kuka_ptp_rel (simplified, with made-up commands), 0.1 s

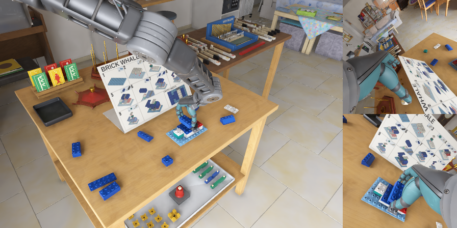R joints 59 47 -108 55 -34 50 63, 480 -358 73, 2 -1 -100, 0 100 -1, 58, tips 15 7 125, 24 80 125, 6 80 125, -10 41 60. L joints 69 17 -84 112 34 -97 88, 457 -51 379, 0 0 -100, -100 0 0, 96, tips 15 12 123, 21 -106 124, 4 -106 125, -13 -107 122. Torso joints 538. Base. Camera -96 -931 747, 51 59 -62, 76 -65 0

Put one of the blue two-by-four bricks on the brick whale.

R: PTP_REL {A1 -0.35, A2 -0.41, A3 0.18, A4 -0.72, A5 0.15, A6 0.15, A7 -0.31}
R: GRIP(42.3)
R: SET_thumb({thumb_x 0.1, thumb_y 1.7, thumb_z -1.9})
R: SET_index({index_x 0.0, index_y -1.3, index_z -1.0})
R: SET_middle({middle_x -0.1, middle_y -1.3, middle_z -1.0})
R: SET_ring({ring_x 0.0, ring_y 0.3, ring_z -1.5})
